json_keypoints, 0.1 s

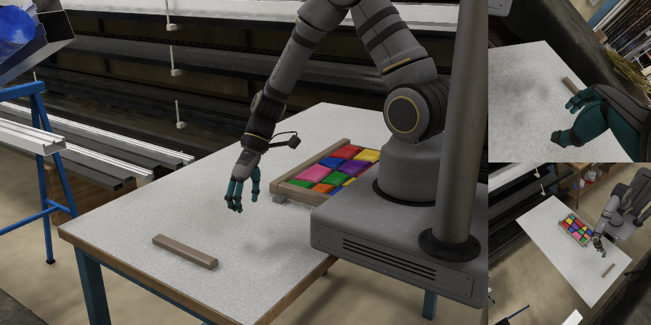R 381 113 68, 0 0 -100, 1 100 0, 43, tips 13 11 105, 17 67 105, 4 67 105. Base. Camera -242 851 575, 59 -70 -39, -77 -63 -4
{"arm": {"points": [381.8, 113.2, 188.1, 381.3, 81.3, 68.2, 381.7, 144.4, 68.0], "thumb": [12.7, 11.2, 104.6], "index": [17.4, 66.8, 105.1], "middle": [3.8, 67.0, 105.1]}, "base": [0.0, 0.0, 0.000]}

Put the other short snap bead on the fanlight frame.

{"arm": {"points": [402.8, 187.4, 187.7, 403.3, 156.4, 67.7, 403.1, 219.1, 67.8], "thumb": [12.8, 11.2, 104.0], "middle": [3.8, 67.1, 104.7]}, "base": [-0.2, 0.1, 0.000]}
